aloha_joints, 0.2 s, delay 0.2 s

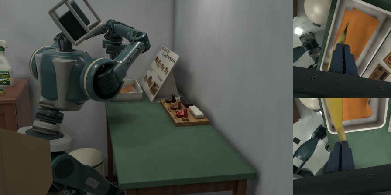R joints 114 -11 -90 62 113 -97 15, 421 131 206, 0 -1 -100, 86 -51 1, 2. L joints 107 44 -88 75 -81 107 -89, 526 296 205, 0 0 -100, 86 -51 0, 2. Torso joints 254. Base. Camera -784 -1276 584, 69 67 -29, 70 -71 1
[1.876, 0.774, -1.528, 1.307, -1.419, 1.874, -1.548, 0.02, 1.990, -0.193, -1.572, 1.089, 1.969, -1.692, 0.266, 0.02, 0.254, 0.000, 0.000, 0.000]

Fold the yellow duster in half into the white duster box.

[1.831, 0.789, -1.543, 1.231, -1.467, 1.833, -1.724, 0.00, 1.965, -0.314, -1.616, 0.954, 1.963, -1.646, 0.311, 0.01, 0.255, 0.000, 0.000, 0.000]
